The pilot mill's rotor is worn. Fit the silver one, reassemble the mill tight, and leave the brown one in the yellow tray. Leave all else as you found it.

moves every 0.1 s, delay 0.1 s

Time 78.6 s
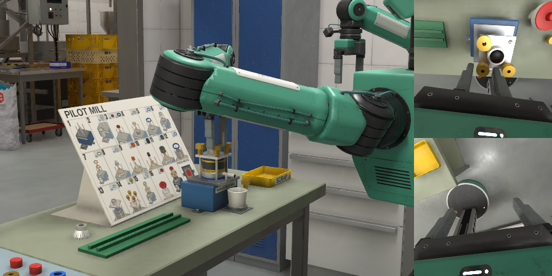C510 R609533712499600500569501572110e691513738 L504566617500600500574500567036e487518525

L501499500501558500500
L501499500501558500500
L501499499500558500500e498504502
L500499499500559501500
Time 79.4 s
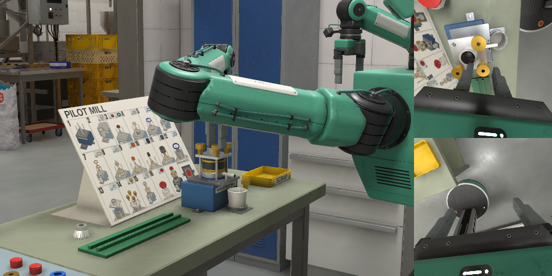C510 R609533712499600500569501572110e691513738 L504566617500600500552500415036e485523526

L501499499500558500500e498505501
L501499499500558500500
L501499499500558500500e499502502
L501499499501558500500
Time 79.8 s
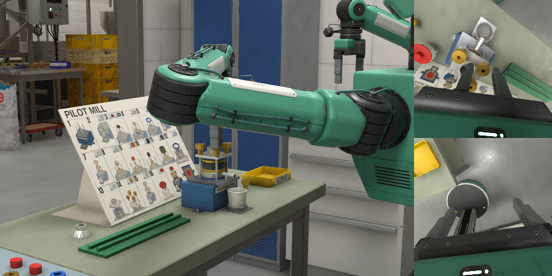C510 R609533712499600500569501572110e691513738 L504566617500600500468500405036e485525527

L501499499501558500500
L500500499500558500500e499503503
L500500500500554500500
L501499500500534500500
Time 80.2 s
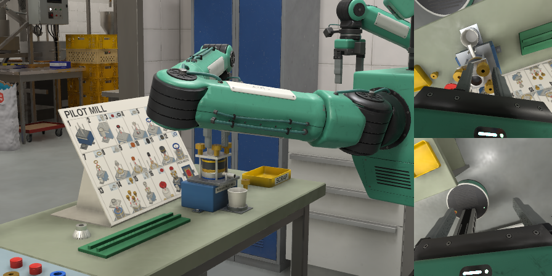C510 R609533712499600500569501572110e691513738 L504566617500600500406500465036e484527527

L501499499500512500500
hold
hold
L501499499500476500464
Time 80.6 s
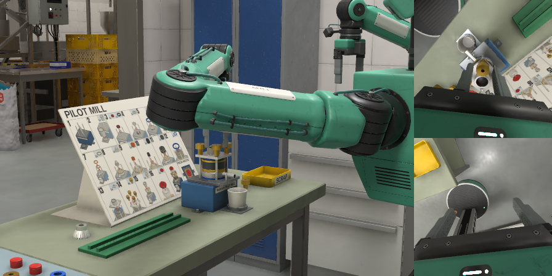C510 R609533712499600500569501572110e691513738 L504566617500600500400500494036e484527527

L501499499500451500500
L501499500500442501500e501493501
L501499500500442501500
L501499500500442500500
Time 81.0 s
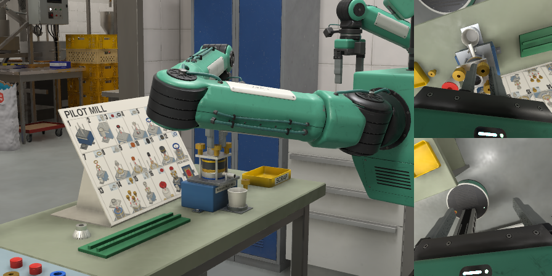C510 R609533712499600500569501572110e691513738 L504566617500600500420500441024e484526527

L501499499500442500500e501495500
L501499499500442500500
L501499500500442500500
L501499500500441500500e501494501
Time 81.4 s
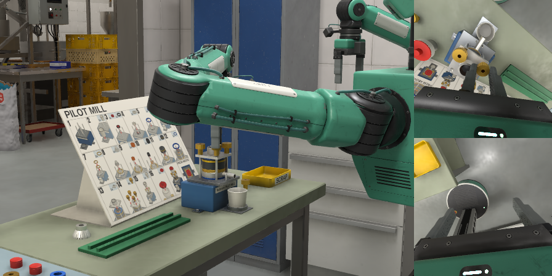C510 R609533712499600500569501572110e691513738 L504566617500600500494500400024e485524526

L501499500500441500500
L501499500499442500500
L501499500499442500500e500495501
L501499500500442500500
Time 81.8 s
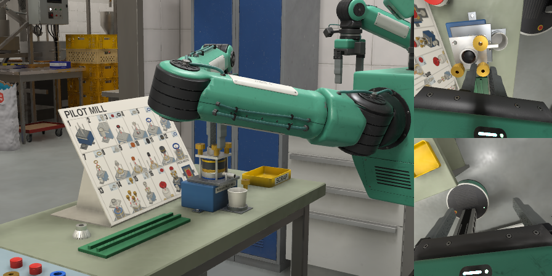C510 R609533712499600500569501572110e691513738 L504566617499600500573500432024e485523526

L501499500500442499500e502493500
L501499500500442499500
L501499500500442500500
L501499500500441500500e501494500
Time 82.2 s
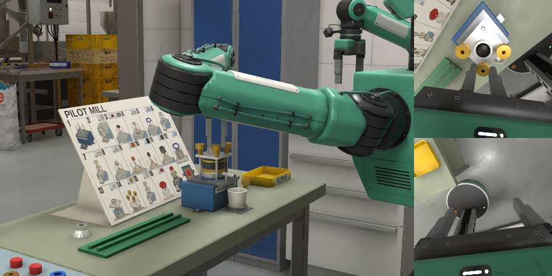C510 R609533712499600500569501572110e691513738 L504566617500600500599500513024e486520526

L501499500500441500500
L501499500500442500500
L501499500500442500500e501495500
L501499500500442500500
